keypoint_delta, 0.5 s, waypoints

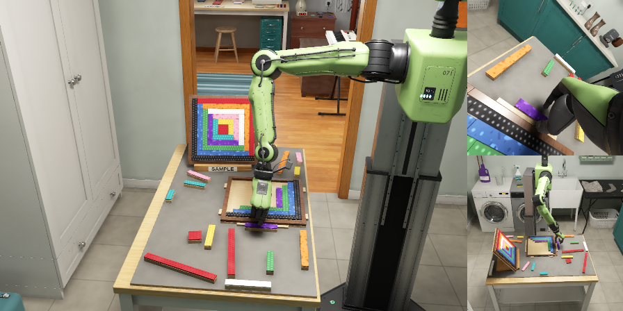R 94 884 1214, -10 97 21, -11 20 -97, 17, tips 15 25 125, 15 70 125, 6 43 74, -10 40 66. Base. Camera 946, 0 47 88, 100 0 0

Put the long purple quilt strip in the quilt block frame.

R501522517500513449502498456t500500500i500500500m500500500r500500500 B500500500
